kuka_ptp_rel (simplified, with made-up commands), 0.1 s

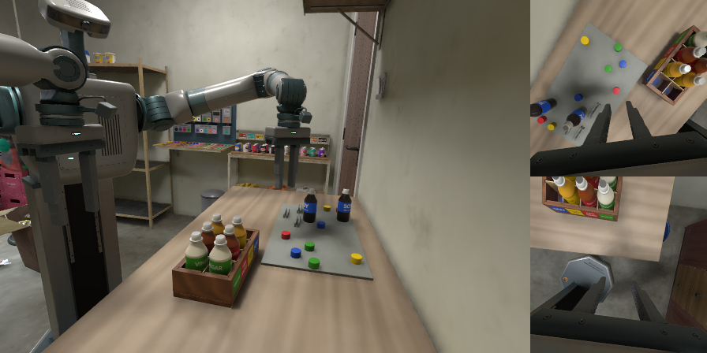R joints 105 41 -92 137 -77 87 -108, 410 -154 979, 0 0 -100, 40 -92 0, 60. L joints 119 48 -120 102 -73 78 26, 599 311 979, 0 -1 -100, -37 -93 1, 35. Torso joints 646. Base. Camera 978 -325 1180, -56 79 -24, 81 59 4

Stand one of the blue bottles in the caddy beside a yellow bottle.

L: PTP_REL {A1 0.05, A2 1.91, A3 0.03, A4 -1.66, A5 -0.42, A6 1.13, A7 -3.17}
